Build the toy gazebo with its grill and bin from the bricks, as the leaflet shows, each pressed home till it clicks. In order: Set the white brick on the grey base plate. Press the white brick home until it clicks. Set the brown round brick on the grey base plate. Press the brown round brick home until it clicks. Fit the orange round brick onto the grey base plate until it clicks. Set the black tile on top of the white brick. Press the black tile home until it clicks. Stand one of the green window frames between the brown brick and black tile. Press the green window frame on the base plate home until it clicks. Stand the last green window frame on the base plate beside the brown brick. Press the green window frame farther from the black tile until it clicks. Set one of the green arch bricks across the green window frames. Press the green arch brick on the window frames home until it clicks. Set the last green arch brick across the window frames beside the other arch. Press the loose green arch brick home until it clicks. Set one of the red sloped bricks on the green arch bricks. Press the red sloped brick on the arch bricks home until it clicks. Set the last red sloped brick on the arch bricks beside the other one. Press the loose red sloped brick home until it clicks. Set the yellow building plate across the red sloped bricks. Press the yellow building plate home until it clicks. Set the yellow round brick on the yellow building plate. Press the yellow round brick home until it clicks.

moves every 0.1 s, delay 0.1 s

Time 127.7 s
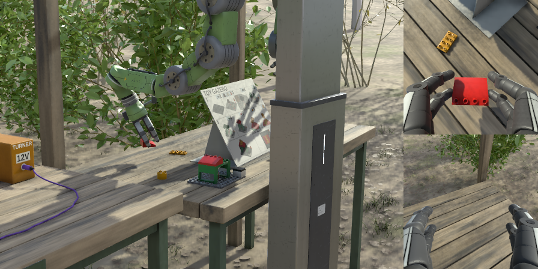C512 R590573931457558569585499553126t518426647i518574647m482574647r482426647e585568824 L451622812541590514532500405056t518536646i518464647m482461647r482538646e484563754

L501474496500482500500r500496500
L502474496500482500500m500505500r500496500
L503474495500483499500r500495500
L503475494501483499500
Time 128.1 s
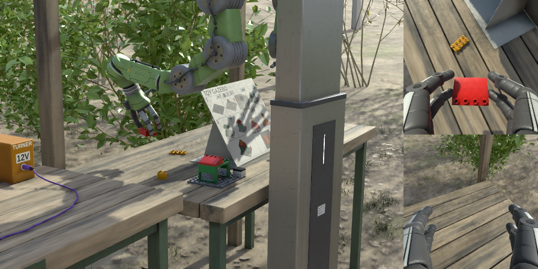C512 R590573931457558569585499553126t518426647i518574647m482574647r482426647e585568824 L452612811536590524556500417057t518537646i518464647m482462647r482538647e489561748

L503475492501482500500m500505500
L505477490500482500500m500506499
L508481486500483499500r500494499
L509486484500484499500
